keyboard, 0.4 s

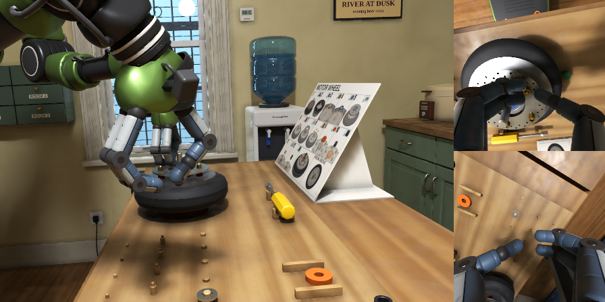R -76 116 413, 0 100 0, -81 0 -59, 16, tips 0 -17 130, 12 16 131, -12 16 131. L -134 177 818, 1 100 0, 16 0 99, 11, tips 0 15 130, 12 -13 130, -12 -12 130. Base. Camera 284, -1 18 98, 100 4 0

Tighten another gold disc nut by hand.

L> x4 thumb 0 -3 -1 index 0 2 0 middle 0 3 0
